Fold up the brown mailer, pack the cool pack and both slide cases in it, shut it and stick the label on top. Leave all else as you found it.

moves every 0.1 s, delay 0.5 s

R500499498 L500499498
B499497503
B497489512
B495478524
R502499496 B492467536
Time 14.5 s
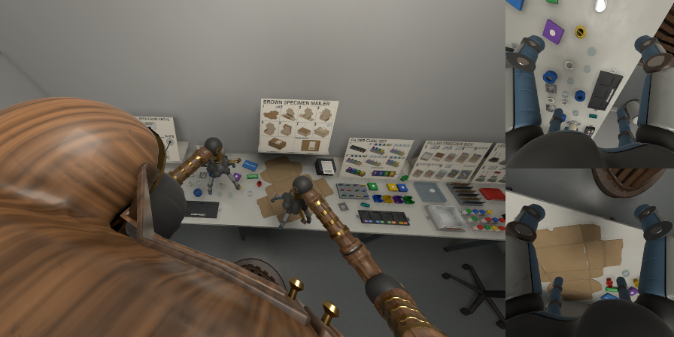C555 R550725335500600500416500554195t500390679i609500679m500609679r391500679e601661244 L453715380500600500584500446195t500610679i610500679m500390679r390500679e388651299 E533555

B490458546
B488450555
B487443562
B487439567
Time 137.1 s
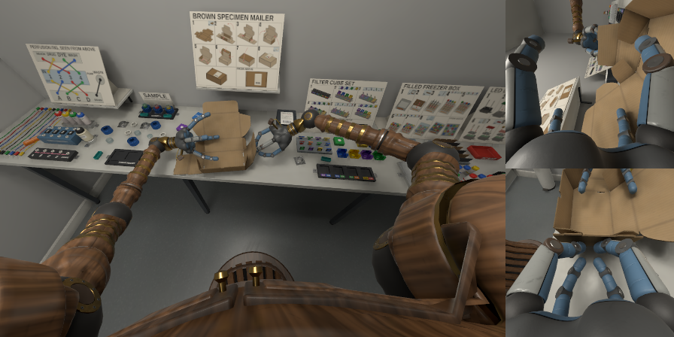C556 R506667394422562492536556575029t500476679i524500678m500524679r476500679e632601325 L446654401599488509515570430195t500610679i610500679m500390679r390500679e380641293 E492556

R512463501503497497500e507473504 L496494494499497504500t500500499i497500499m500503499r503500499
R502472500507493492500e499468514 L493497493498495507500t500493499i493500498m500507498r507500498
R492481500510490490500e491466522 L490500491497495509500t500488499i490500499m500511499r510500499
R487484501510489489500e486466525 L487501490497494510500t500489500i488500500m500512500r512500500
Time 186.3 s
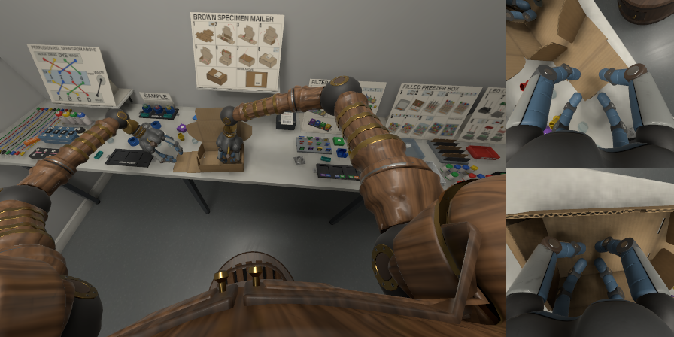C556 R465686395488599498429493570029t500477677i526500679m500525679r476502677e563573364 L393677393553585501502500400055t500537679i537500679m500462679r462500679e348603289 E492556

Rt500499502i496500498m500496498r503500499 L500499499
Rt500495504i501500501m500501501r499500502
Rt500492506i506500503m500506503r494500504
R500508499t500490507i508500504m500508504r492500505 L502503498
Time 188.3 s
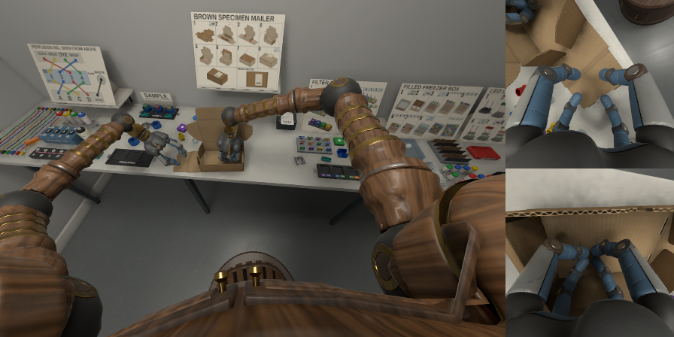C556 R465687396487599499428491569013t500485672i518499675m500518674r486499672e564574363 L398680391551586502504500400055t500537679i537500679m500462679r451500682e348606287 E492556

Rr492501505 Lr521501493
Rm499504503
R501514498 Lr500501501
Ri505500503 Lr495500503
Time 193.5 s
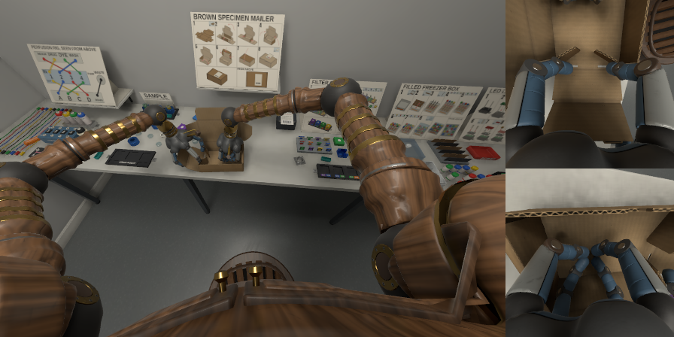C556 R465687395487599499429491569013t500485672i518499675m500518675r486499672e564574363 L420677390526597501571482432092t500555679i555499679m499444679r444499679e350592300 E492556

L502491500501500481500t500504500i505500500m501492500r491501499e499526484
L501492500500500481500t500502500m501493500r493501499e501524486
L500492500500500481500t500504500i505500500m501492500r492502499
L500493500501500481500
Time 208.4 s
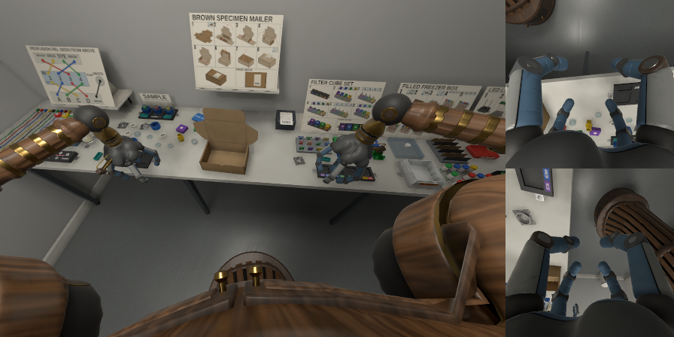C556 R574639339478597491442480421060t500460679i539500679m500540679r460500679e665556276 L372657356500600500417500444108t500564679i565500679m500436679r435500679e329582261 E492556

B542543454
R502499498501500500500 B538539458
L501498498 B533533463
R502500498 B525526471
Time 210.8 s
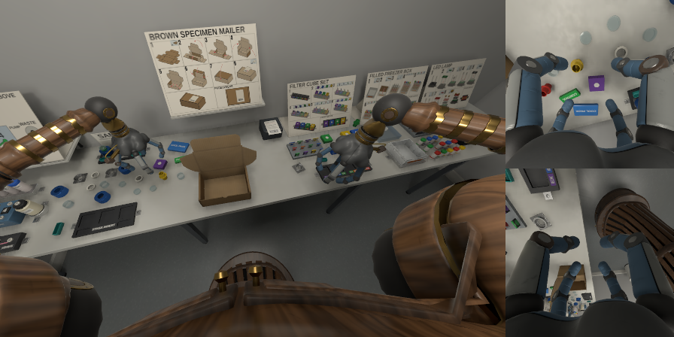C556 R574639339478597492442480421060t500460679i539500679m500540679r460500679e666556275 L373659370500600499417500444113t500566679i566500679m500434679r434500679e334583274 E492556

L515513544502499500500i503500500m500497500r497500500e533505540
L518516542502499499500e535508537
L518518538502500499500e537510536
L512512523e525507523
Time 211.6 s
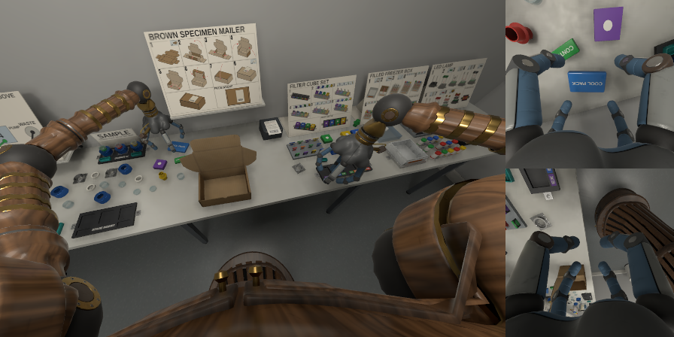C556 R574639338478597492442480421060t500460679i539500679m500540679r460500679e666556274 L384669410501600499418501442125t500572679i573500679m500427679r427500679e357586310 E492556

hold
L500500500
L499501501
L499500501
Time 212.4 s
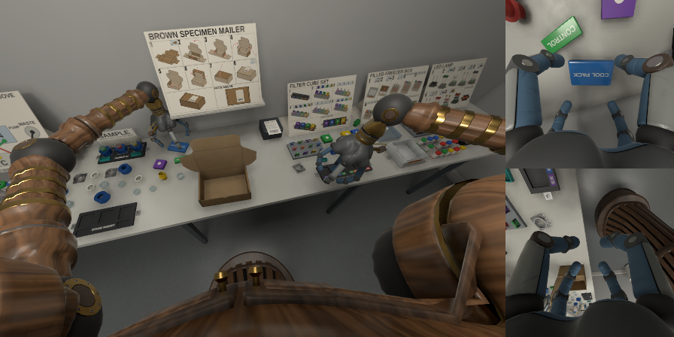C556 R574639338478597492442480421060t500460679i539500679m500540679r460500679e666556274 L388673416501600501418501443126t500573679i573500679m500427679r427500679e363588315 E492556

L497532499t500493499i490500499m500510499r510500499
L498524500t500496500i496500500m500504500r504500500
L499517499t500498500i498500500m500502500r502500500
L499509498t500494499i492500499m500508499r508500499e505502503
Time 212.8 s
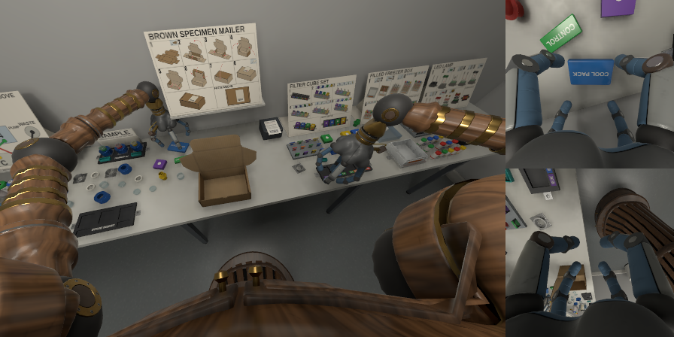C556 R574639338478597492442480421060t500460679i539500679m500540679r460500679e666556274 L388673417501600501418502443126t500573679i573500679m500427679r427500679e363588315 E492556

L500504498t500498500i499500500m500501500r501500500
Lt500496500i494500500m500506500r506500500
Lt500502501i503500501m500497501r498500501
Lt500495500i495500500m500505500r505500500
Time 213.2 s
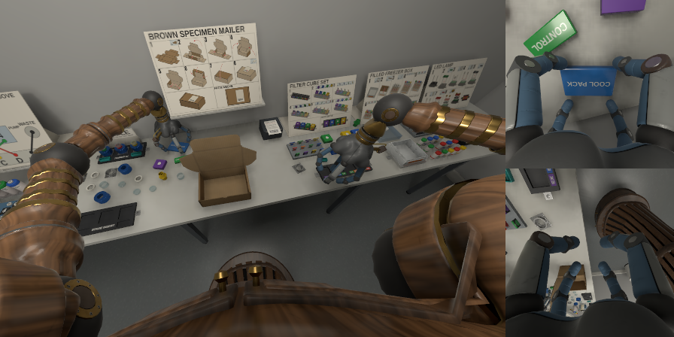C556 R574639338478597492442480421060t500460679i539500679m500540679r460500679e666556274 L386685417501600499418500443114t500567679i567500679m500433679r433500679e367594316 E492556

Lt500490500i489500500m500510500r510500500
Lt500497500i495500500m499505500r505500500
Lt500493498i489500498m500512498r512500498
Lt500488497i482499496m500520495r520500496
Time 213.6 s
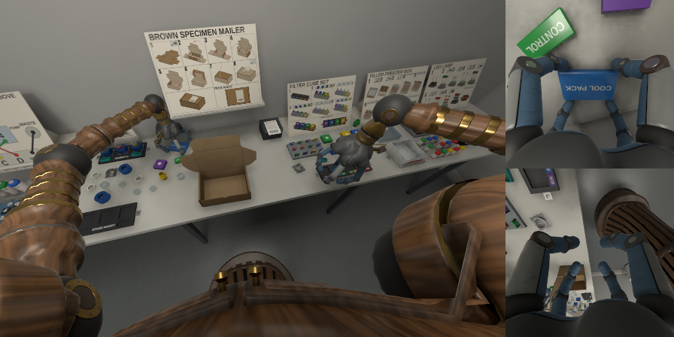C556 R574639338478597492442480421060t500460679i539500679m500540679r460500679e666556274 L386687418501600500418501443108t500564679i564500678m500436679r436500678e367595317 E492556

Lt500487497i480499496m501521495r521500496
Li481498496m503518496r519502496
Lt500488497i482497496m505516496r517504496
L500499498r517505496
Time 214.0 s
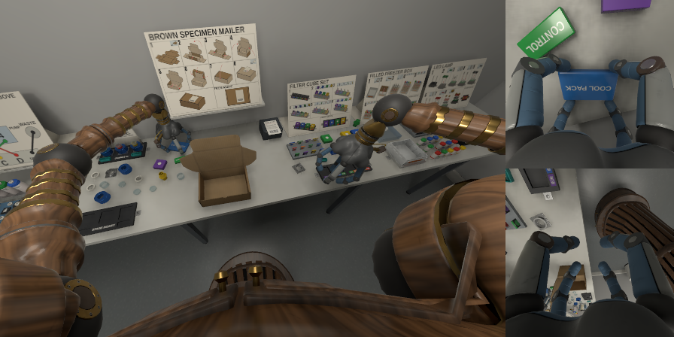C556 R574639339478597492442480421060t500460679i539500679m500540679r460500679e666556274 L386687418501600500418500443102t500560679i560501679m500439679r439500679e367595317 E492556

L499492498i482496496
L498481497
L495469495i483495496m506516496r517506496
L495471494
L498485496500500500500i483494496m507516496r517508496
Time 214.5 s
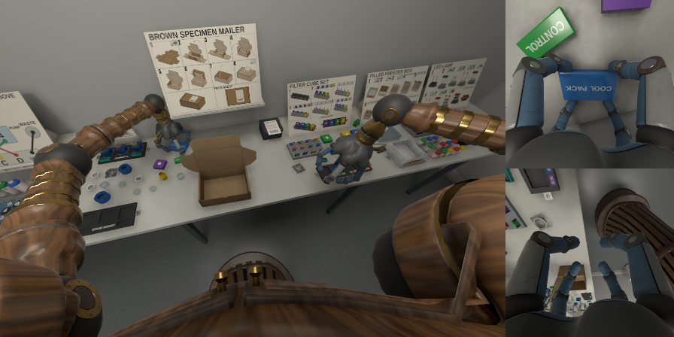C556 R574639338478597492442480421060t500460679i539500679m500540679r460500679e666556274 L386687418500600500418500442096t500559678i558502678m497444678r442498678e368595317 E492556

hold
L500500500
Li483493496m508516496r517509496
L498493488500499500500
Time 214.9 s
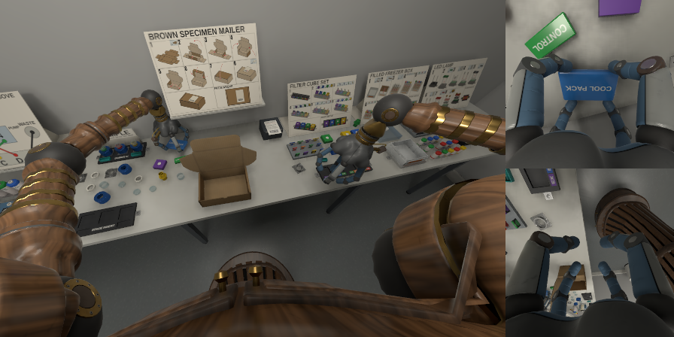C556 R574639338478597492442480421060t500460679i539500679m500540679r460500679e666556273 L386680416500600500418500443096t500559678i558502678m498443678r442498678e365591315 E492556

L495484468500498500500m509516496r517510496e474492477
L494477454500497500500
L496476449500497499500
L500478449500497499500i483492496m510515496r517511496e471496464
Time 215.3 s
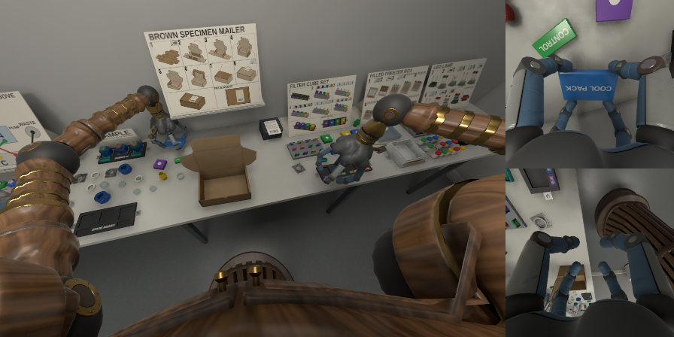C556 R574639338478597492442480421060t500460679i539500679m500540679r460500679e666556274 L385677416500600500418500443096t500559678i558502678m498443678r442498678e364590315 E492556

L502481449499496499500e475493467
L504484450498496499500e478495467
L506487450499497499500i483491496m511515496r516512496e481500467
L508490450499497499500e483500467
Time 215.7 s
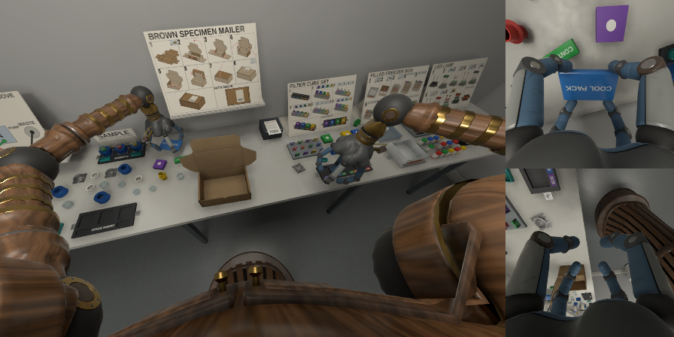C556 R574639338478597492442480421060t500460679i539500679m500540679r460500679e666556273 L384671405499600500420500440096t500559678i558502678m498444678r442498678e353587305 E492556

L509494449499497500500e486501469
L511497449499497500500e488503470
L515499449498497499500i482490495m512515496r516513496e489505470
L520500449498497499500e492506474
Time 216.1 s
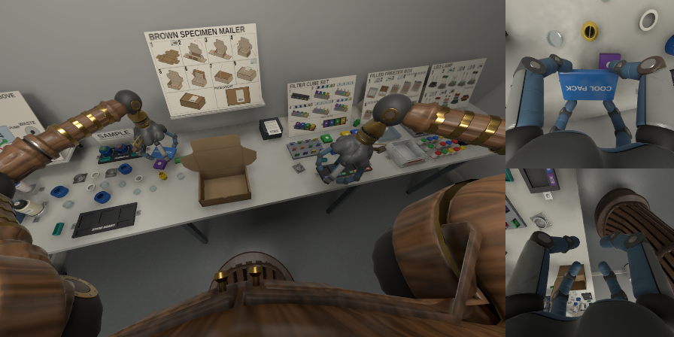C556 R574639338478597492442480421060t500460679i539500679m500540679r460500679e666556274 L385663384500600501423500436096t500559678i558502678m498443678r442498678e341585288 E492556

L524500450499497499500e494505477
L528500453499497499500
L531500456499497499500
L533499467499497500500
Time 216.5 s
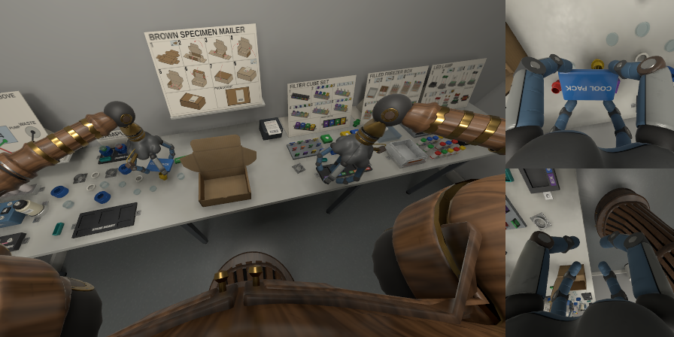C556 R574639339478597492442480421060t500460679i539500679m500540679r460500679e666556274 L389660362499600501426500433096t500559678i558502678m498443678r442499678e334585273 E492556

L532499481499497500500
L533500494499497499500
L536500502499497499500i482489495m513515496
L540500505499497500500e516506541
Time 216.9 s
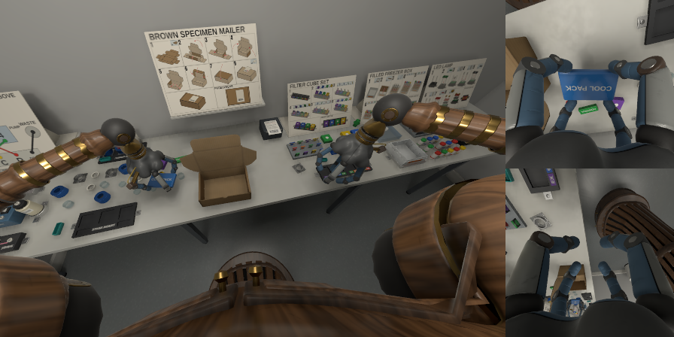C556 R574639339478597492442480421060t500460679i539500679m500540679r460500679e666556275 L399660341500600501429500429096t500559678i558502678m498443678r442499678e331588262 E492556

L544500506499497500500
L548500507500496499500
L551499508500496499500
L552499508500497500500
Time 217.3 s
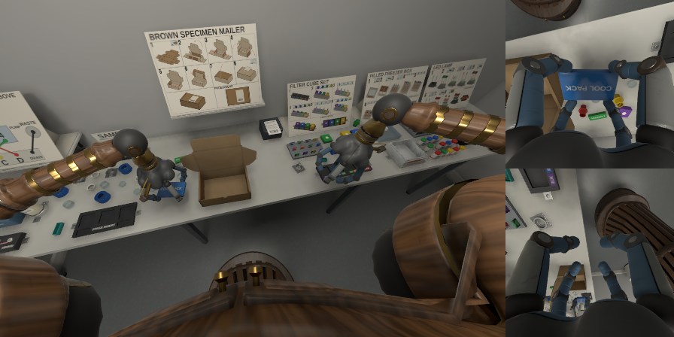C556 R574639339478597492442480421060t500460679i539500679m500540679r460500679e666556275 L413660333500600501433500426096t500559678i558502678m498443678r442499678e333592266 E492556

L552500508501498500500i482488495e536507547
L552500509501498499500e538506544
L552499509500497499500e540507541
L540500506e532506530
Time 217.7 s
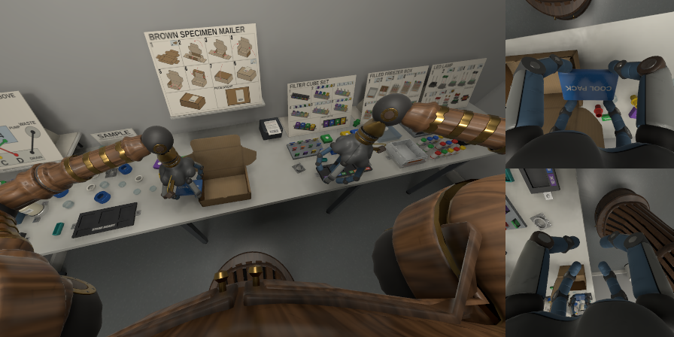C556 R574639339478597492442480421060t500460679i539500679m500540679r460500679e666556275 L432661335500600499437499422096t500559678i558502678m498443678r442499678e341596284 E492556

L519500502
L502499499501500499500
hold
Li482487495m513516496
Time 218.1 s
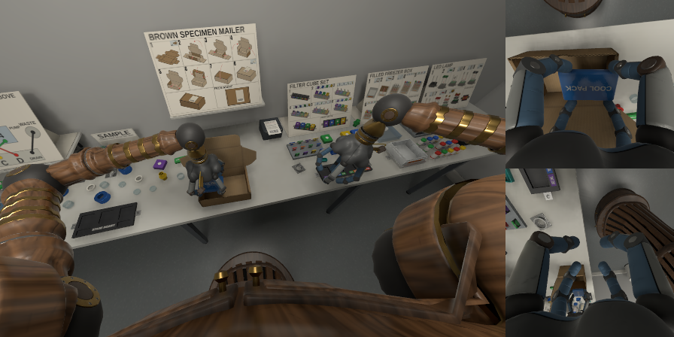C556 R574639339478597492442480421060t500460679i539500679m500540679r460500679e666556275 L454661340500600499441499420096t500559678i558502678m498443678r442499678e357599305 E492556

hold
L500502501
L497515507501499500500
L494529511501498500500
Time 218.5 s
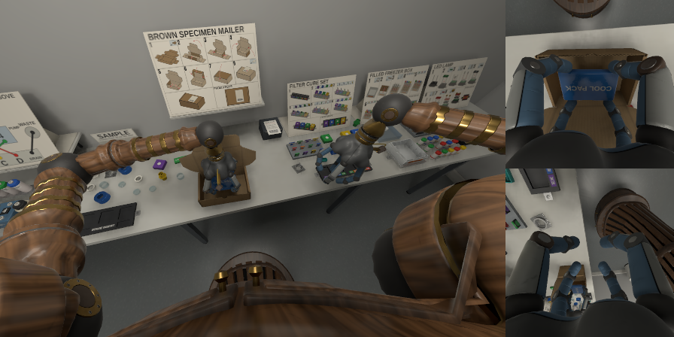C556 R574639338478597492442480421060t500460679i539500679m500540679r460500679e665556274 L465661341500600499442499418096t500559678i558502678m498443678r442499678e365600313 E492556

L494535510
L497534506e503514495
L499531503e503511496
L499528501e503511496
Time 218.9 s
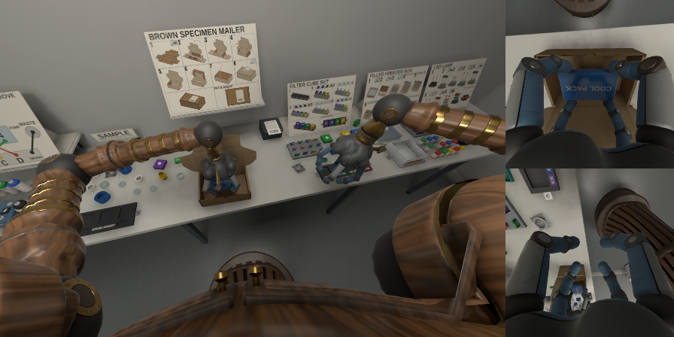C556 R574639339478597492442480421060t500460679i539500679m500540679r460500679e666556274 L465661342500600499442500418096t500559678i558501678m498443678r442499678e366601313 E492556

L499522500
L499516499t500491498i487496497m504512497r513504497
L499509499t500497499i495497499m503504499r504503499
L499503499t500501500i501500500m500499500r499500500
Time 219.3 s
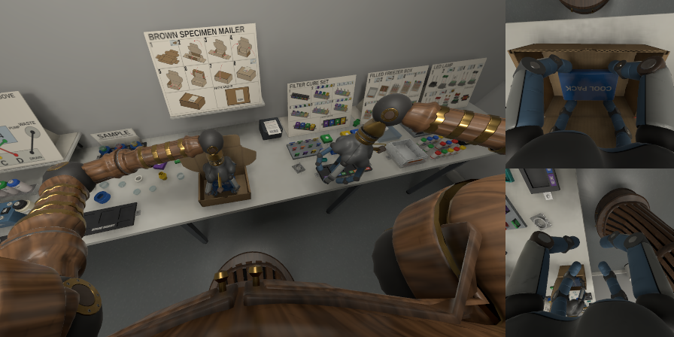C556 R574639339478597492442480421060t500460679i539500679m500540679r460500679e666556274 L463676346500600500444500417096t500559678i558501678m498443678r442499678e366607310 E492556

Lt500501500i502499500r499501500
L499501499t500502500i502499500m501498500r498501500
L499497499t500503500i503499500m501497500r498501500
L499490499t500504500i504498500m502496500r497501500
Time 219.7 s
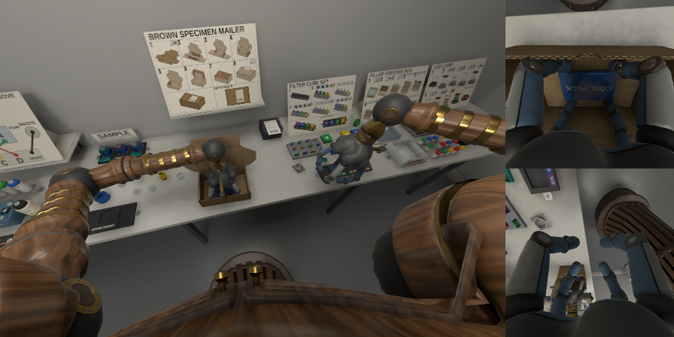C556 R574639339478597492442480421060t500460679i539500679m500540679r460500679e665556274 L463686347500600500444500417096t500559678i558502678m498443678r442498678e367611308 E492556

L499477498m502496500r497501500
L500466497m501498500
L501458494t500500501i502500501m500498501e498481509
L500457493i501499501m501498501r499501501e498479510
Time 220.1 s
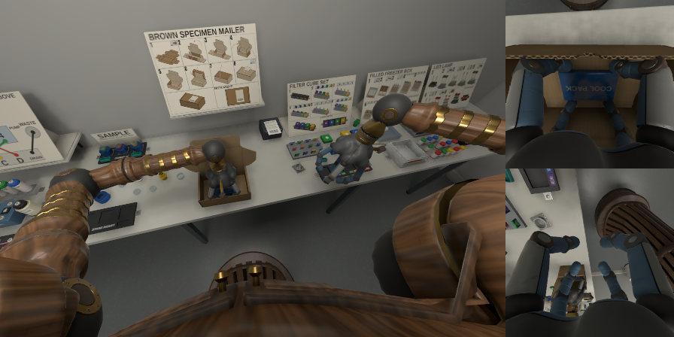C556 R574639339478597492442480421060t500460679i539500679m500540679r460500679e665556275 L463687347500600500444500417099t500561678i559503678m497442678r440498678e367612308 E492556

L500472494499500500500i501499501r499501501e500486507
hold
hold
L499500499
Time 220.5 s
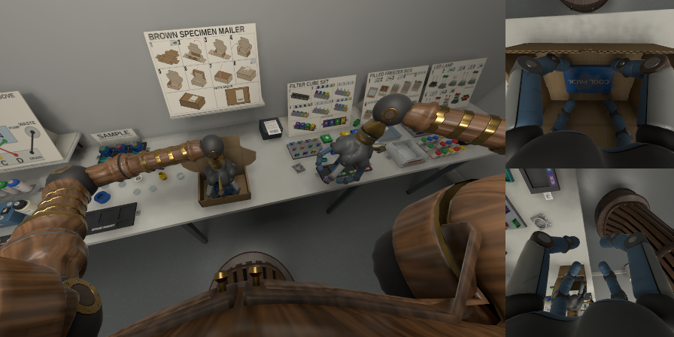C556 R574639338478597492442480421060t500460679i539500679m500540679r460500679e666556274 L463678347500600500444501417107t500564678i562501678m499438678r437499678e366608309 E492556

hold
hold
hold
L499499498
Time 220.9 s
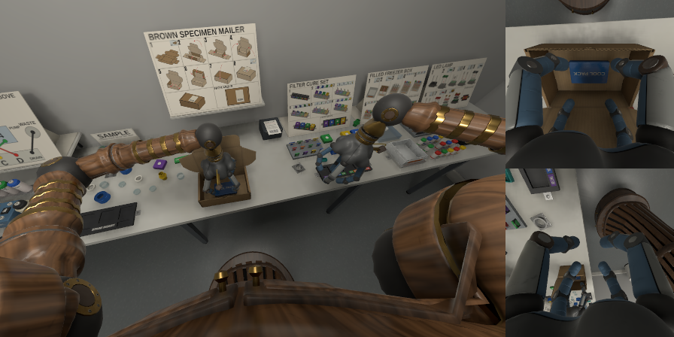C556 R574639339478597492442480421060t500460679i539500679m500540679r460500679e665556275 L464666345500600500444500417108t500564679i564500679m499436679r436500679e365602312 E492556

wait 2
L499499499
hold
L490494494500499500500t500498500i498500500m501502500r502500500
L473485485500498499500t500493499i491500499m501509499r509500499
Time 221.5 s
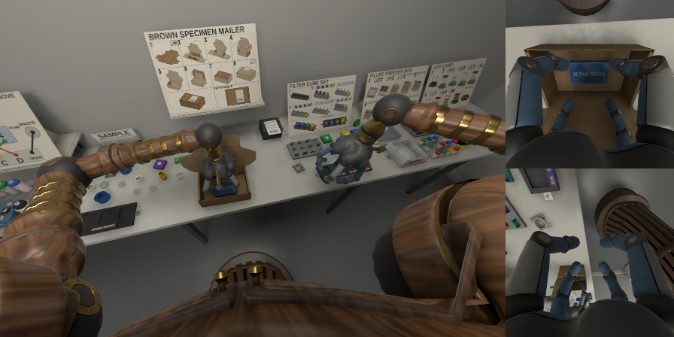C556 R574639339478597492442480421060t500460679i539500679m500540679r460500679e665556274 L464666345500600500444500417108t500564679i564500679m499436679r436500679e365602311 E492556

L459480480501498499500t500496500i496500500m500504500r504500500
L453482480501498499500t500495499i493500499m500507499r506500499
L452489483500498500500t500499500i500500501m500500501r500500501e465489460
L451496487499498500500t500497500i495500500m500505500r505500500e467489457
L449500490499498500500t500499501i500500501m500500501r501500501
L447501491499497500500t500496500i494500499m500506499r506500499
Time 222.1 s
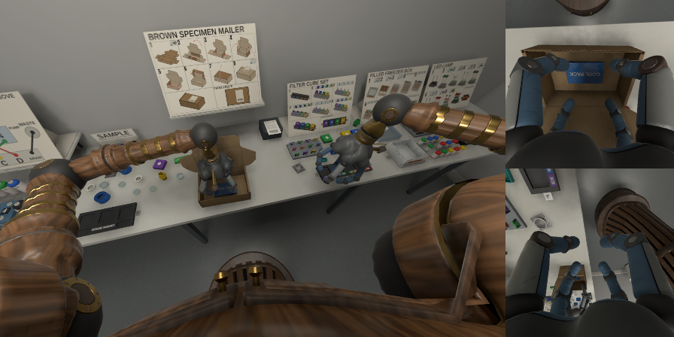C556 R574639338478597492442480421060t500460679i539500679m500540679r460500679e665556274 L458663342501600500445500417103t500561679i561500679m500439679r439500678e360602307 E492556

L448502491500497500500t500498500i499500500m500501500r501500500
L451502492500498500500t500496499i494500499m500506499r505500499
L455502497500498500500t500498500i499500500m500500501r500500501e485492461
L460501505500498500500t500497499i495500499m500505499r504500499e489491472
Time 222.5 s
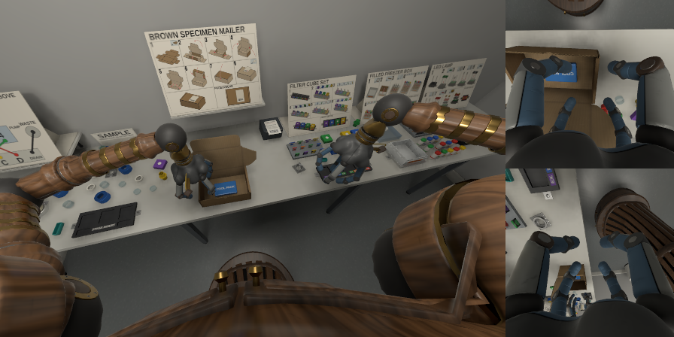C556 R574639339478597492442480421060t500460679i539500679m500540679r460500679e666556275 L439658335502600501447502415094t500557678i557500679m500443679r443500679e345598288 E492556

L463500516500497500500t500499501i500500501m500500501r501500501
L465500529500497500500t500497499i496500499m500505499r504500499
L468500538500498500500t500493499i491500498m500510498r509500498
L472500543501498500500t500499500i499500500m500502500r501500500
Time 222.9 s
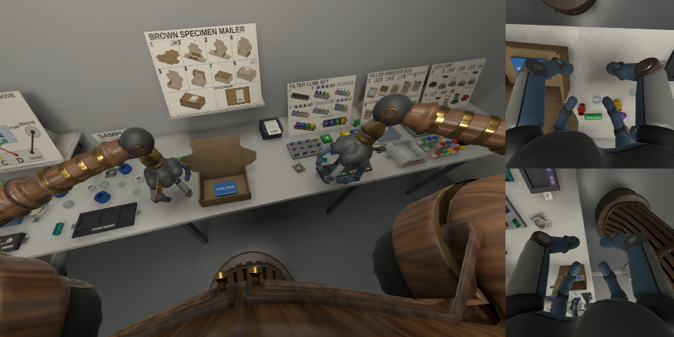C556 R574639339478597492442480421060t500460679i539500679m500540679r460500679e666556275 L416659332503600501451502413087t500554679i553500678m500447678r447500678e334596265 E492556

L479501546501498500500t500497499i495500499m500505499r505500499e506495527
L486501547501498500500t500501501i503500501m500496501r498500501e509495533
L494504548501498500500i499500500m500501500r500500501e513499538
L501507550501498500500t500496500i494500499m500507499r506500499e516501541
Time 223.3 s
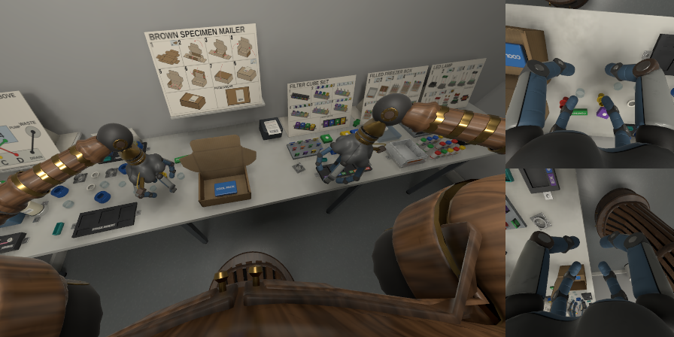C556 R574639339478597492442480421060t500460679i539500679m500540679r460500679e666556275 L400659339504600501454502411082t500551679i550500678m500450679r449500678e331593258 E492556

L506511550502498500500t500497500i498500501m500501501r502500501e519503542
L510513549502498501500i498500500m500502500r503500500e522504542
L514517545502498501500t500494498i493500498m500507498r507500498e525507541
L518522541t500501500i501500500m500500501r500501500e527509539
